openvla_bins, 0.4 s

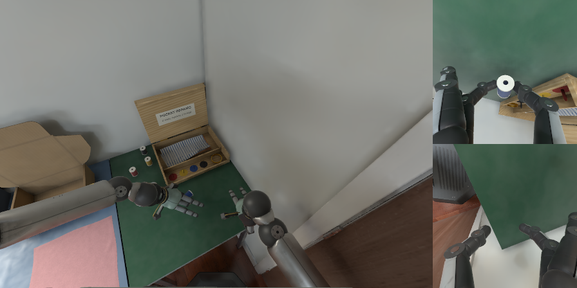R 106 283 710, -3 49 87, -25 -85 47, 50, tips 0 -35 145, 23 103 129, 0 33 146, -23 102 129. L -136 232 784, 40 30 86, -75 -44 50, 24, tips 0 22 144, 23 -89 140, 0 -19 146, -23 -86 142. Base. Head 0 49. Camera 792, 0 -65 -76

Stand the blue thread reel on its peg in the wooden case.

128 128 128 128 128 128 100 128 128 128 128 128 128 128 128 128 128 128 128 128 120 119 128 128 128 18 128 128 128 128 128 128 128 127 129 128 131 129 128 128 128 128 128
